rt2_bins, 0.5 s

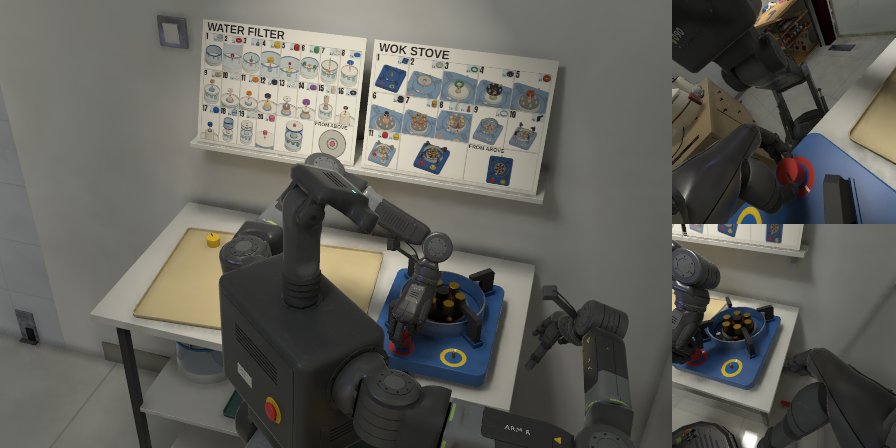R 478 -137 200, -35 36 -86, 83 55 -11, 96, tips 15 -12 123, 21 106 124, 4 106 125, -13 107 122, -28 104 102. L 367 143 86, 2 4 -100, 92 38 3, 29, tips 15 -24 124, 25 -68 126, 7 -68 125, -10 -43 56, -22 -41 51. Base. Camera -543 -887 1309, 48 68 -56, 82 -57 0

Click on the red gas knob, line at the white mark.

0 128 128 128 128 128 128 0 128 128 128 128 128 128 128 128 128 128 128 128 128 128 128 128 128 118 128 128 128 219 128 128 128 128 128 128 128 128 128 128 128 128 128 128 128 128 128 128
